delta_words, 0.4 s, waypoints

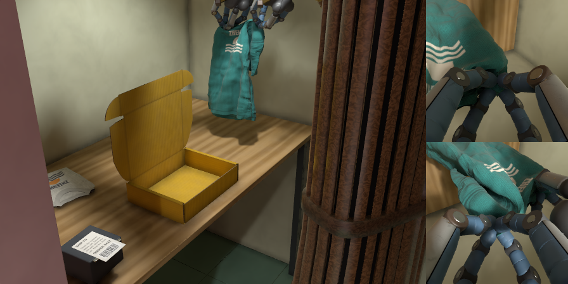R 171 356 1732, -36 78 52, 0 -56 83, 4, tips 0 -13 175, 8 -2 172, 0 11 174, -12 1 175. L 45 376 1818, -27 86 44, -96 -21 -18, 8, tips 0 14 175, 13 0 175, 0 -14 175, -14 1 175. Base. Camera 829, 0 43 90, 100 1 0

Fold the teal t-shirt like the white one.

R right 36 down 10 away 25 ccw 1 tipleft 1 close 4t500518488i479502484m501474481r528499479 L right 35 down 11 away 27 tipleft 1 close 8t500484490i472499479m500527480r527499480 B500500500
